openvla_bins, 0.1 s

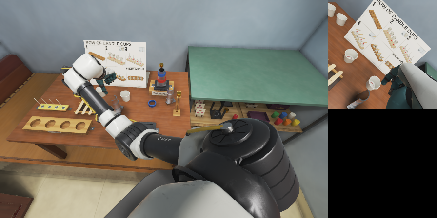R -287 -112 714, 0 62 79, -6 -78 62, 36, tips 15 11 124, 15 81 125, 6 43 74, -10 40 66, -22 39 59. Base. Head -45 52. Camera 721, 0 -62 -79

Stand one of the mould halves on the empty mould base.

128 134 141 128 135 137 99 128 128 128 128 128 128 128 128 128 128 128 128 128 128 128 128 128 128 128 128
